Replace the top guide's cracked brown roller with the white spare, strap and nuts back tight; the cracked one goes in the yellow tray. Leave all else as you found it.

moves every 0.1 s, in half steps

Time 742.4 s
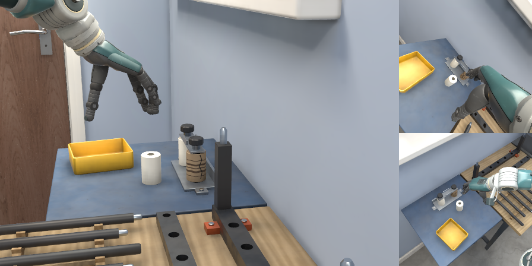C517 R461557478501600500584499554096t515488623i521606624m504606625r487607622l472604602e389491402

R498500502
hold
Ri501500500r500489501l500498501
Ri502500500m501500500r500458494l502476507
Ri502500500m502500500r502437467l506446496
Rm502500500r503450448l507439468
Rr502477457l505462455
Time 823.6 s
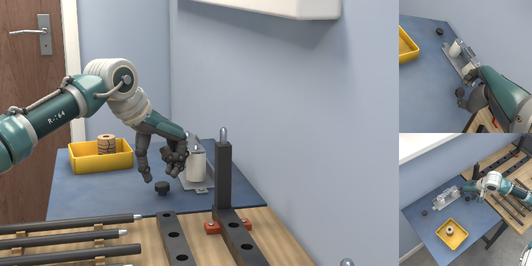C517 R480588475500600500579500561038t515520624i524573625m507573625r490540566l479539559e405561403

R498530500
R498518500
hold
hold
Rt500502500i500497500m500497500
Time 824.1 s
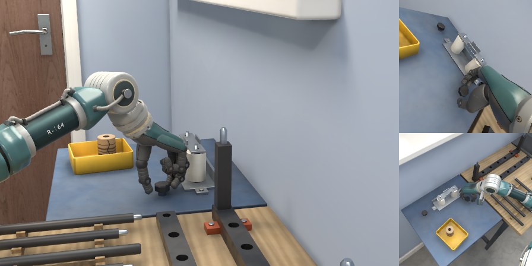C517 R480593475500600500579500561038t515521624i524573625m507573625r490540566l479539559e404563403

Rt500507500i500492500m500491500
Rt500503500i500497500m500498500
Rt500506499i499497499m499497499r500500499l500501500
Rt500500501i500498500m500497500r500500501
Rt500503500i500496500m500495500l500500501
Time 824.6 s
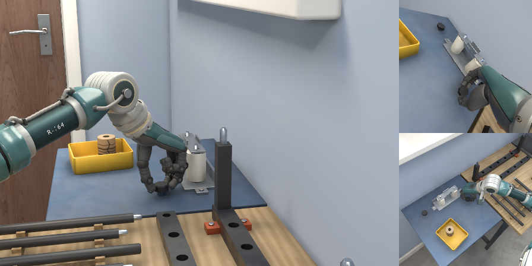C517 R480593475500600500579500561026t515526624i524567625m506566625r490540566l478539559e404563403

Rt500503500m500498500r500500501
Rt500502499i499500500m500499499
Rt501510498i499497499m500495498r500500498l501500499
Rt501517496i499493498m499491497r500500497l501500497
R496496502t501515496m499492497r500500497
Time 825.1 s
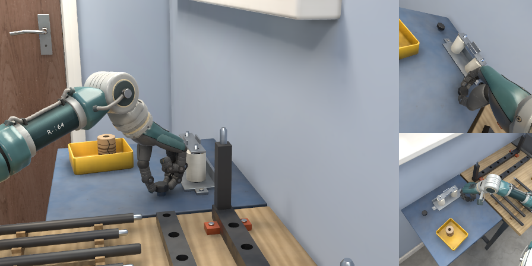C517 R480593475500600500579500561022t515528624i524565625m506565625r490540564l479539558e404563403

R498480502500496500500m500492497r500500497l501500497
R500458504500490500500m500492497r500500497l501500497
R507438507500484500500r500500497
R515426515500480500500r500500497l500500498
R526420526500480500500r500500497l500500498
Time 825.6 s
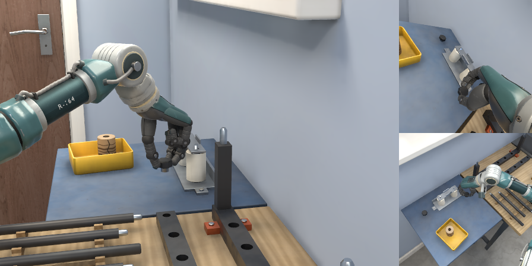C517 R482579477500600500571500570022t516528624i524565625m506565625r491540560l479539554e410556403

R535422537500480500500
R544432542500480500500t500515496i499493498m500491497r500501498l500501498e545322514
R550446542500480500500t500518495i499491498m500490497
R546476542502480500500t501520494i499490497m500489496
R537500535502480500500r499501499l500501499
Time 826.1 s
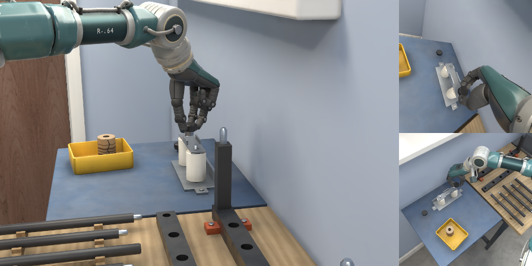C517 R495566487499600499557501582021t515528624i524564625m507565625r491540558l479540552e422515410

R522522520502482500500
R509528509502484498500r499501499l500501499
R498520502502490498500
R496506502t501514496i498494498m499492497r500501499l500501499
Rr500502499l500501500
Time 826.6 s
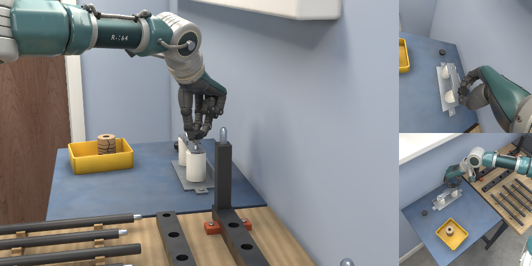C517 R497571490500600500549500587022t515528624i524564625m507565625r490542556l478542551e425513414

hold
hold
R496500500
R496502500
R496504500
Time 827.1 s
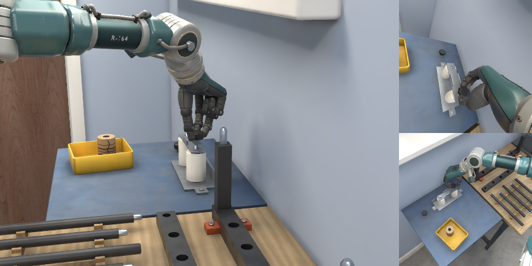C517 R497571490500600500549500587022t515528624i523564625m506565625r490543556l478542551e425513415

R496506500
R496508500
R496510500
R498498500t501516495m500491496
Rt501517495i499493498
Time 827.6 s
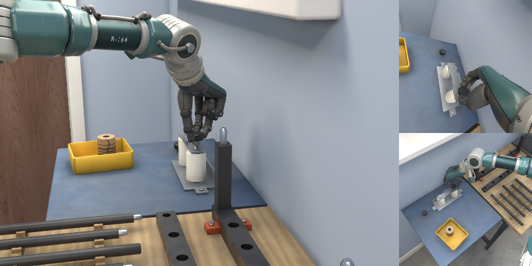C517 R497572490500600500549500587022t515528624i523564625m506565625r490543556l478542551e426513415

hold
hold
hold
R496498500
R496498500500502500500t501519495i499492498m499490497
R496498500500512500500t502522493i499490497m499488495
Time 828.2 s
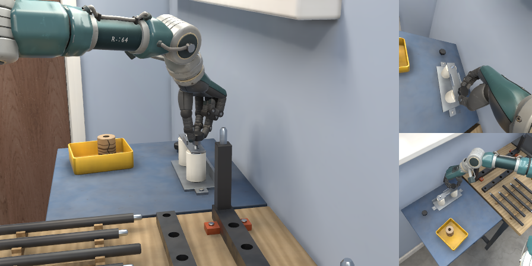C517 R497572490500600500549500587022t515528624i523564625m506565625r490543556l478542551e425513415

R498498500500526500500t502523492i499489497
R498500498500548500500t502524492m500487494
R496500500498566500500m500487495
R496500500498574500500t502525491i498488496m500486494
R498500502500574500500t503530488i498485495m499484493e501442528
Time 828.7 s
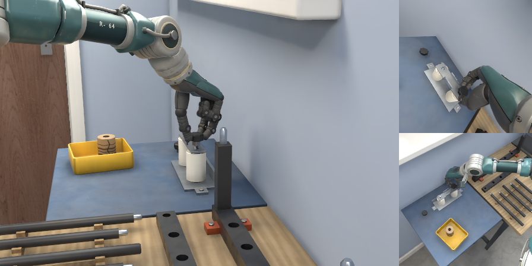C517 R497572489500600500583501556021t515528624i524564625m507565625r490543556l478542551e423505415

R498500500500576500500t504533486i497484494m499482492
R498498500498578498500
R496498500498578498500
R498498502500578500500
R498498500500580500500
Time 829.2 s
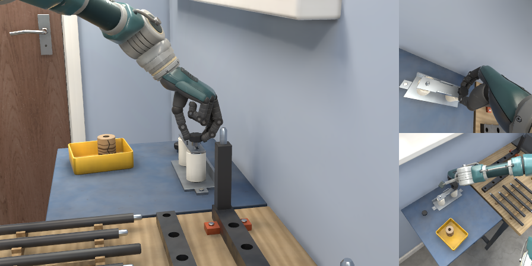C517 R497572489500600500600500490021t515529624i523564625m507564625r490543556l478542551e427491429

R498498500500580500500
R496498502500578500500t503532487e529486572
R496498502498574500500e531506557
R498494500498548500500t503531488i498485495m498483493
R498492500
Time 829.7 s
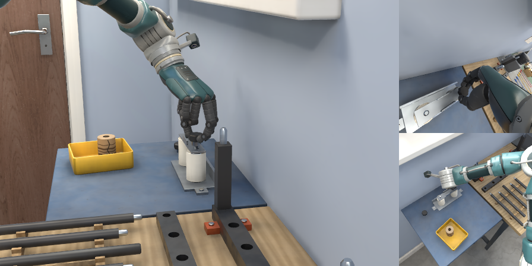C517 R497571490500600500574500433021t515529624i523564625m507564625r490543556l478542551e433487445

R496490498500504500500t503528490i499487496m499485494
R496494500500500500500t502520494i499490497m500489496
Ri499491497
Rt501519494
hold
